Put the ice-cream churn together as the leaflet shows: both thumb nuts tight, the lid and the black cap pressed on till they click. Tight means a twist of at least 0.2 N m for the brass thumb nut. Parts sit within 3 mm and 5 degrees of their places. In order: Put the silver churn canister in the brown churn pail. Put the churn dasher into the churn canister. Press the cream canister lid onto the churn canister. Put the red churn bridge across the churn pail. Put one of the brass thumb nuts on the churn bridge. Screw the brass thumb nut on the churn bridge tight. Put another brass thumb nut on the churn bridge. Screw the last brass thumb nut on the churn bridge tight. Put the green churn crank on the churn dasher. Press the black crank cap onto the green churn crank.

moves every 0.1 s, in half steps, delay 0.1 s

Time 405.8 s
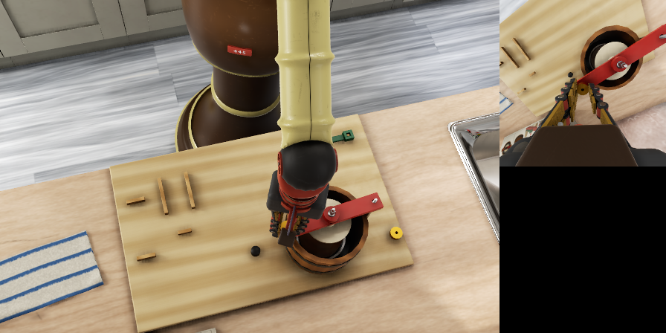C566 R525759336500600500598500478024e518634427

R498498502500590498500
R498498502500608500500
R499498504500618500500
R499498504500620498500
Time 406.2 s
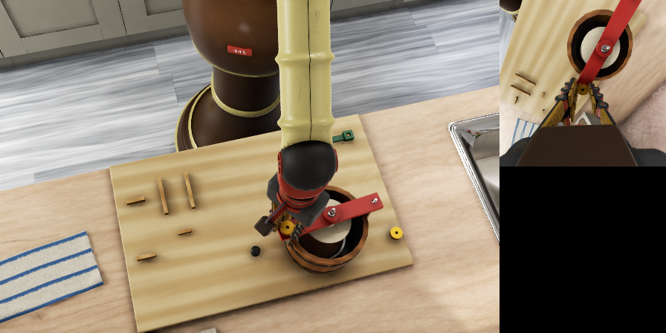C566 R526759336500600500568500427024e518634426

R497498505500620498500
R497498505502620498500
R497498505502620500500
R497498507502620500500
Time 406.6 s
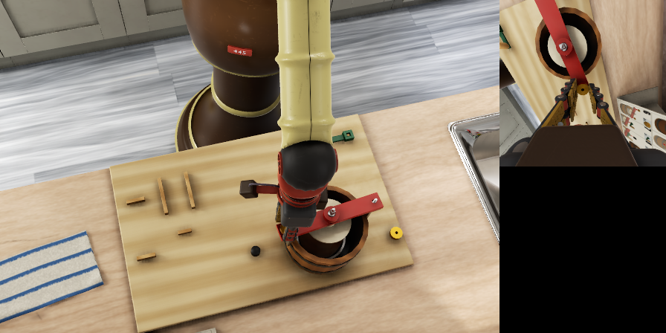C566 R526759336500600500488500401024e518634426

R497498507500620500500
R497498507502620500500
R497498507502618498500
R497498507502618498500
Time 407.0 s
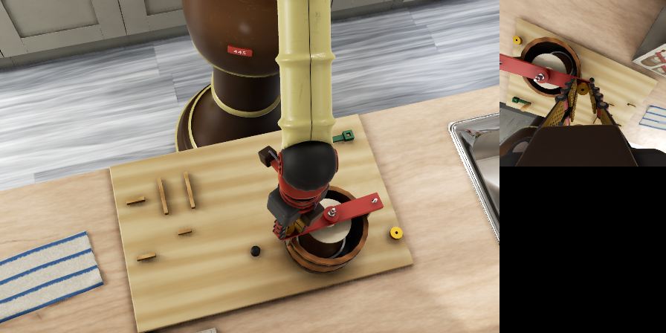C566 R526759335500600500416500446024e518634426

R500498508502620498500
R500498508502620500500
R500498508502620500500
R500498508502620498500
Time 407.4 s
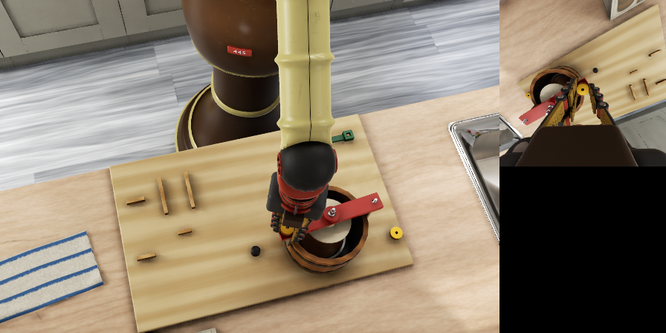C566 R525759335500600500404500529024e518634426

R500498508502620498500
R501498506502620498500
R501498506500620498500
R501498506500620498500
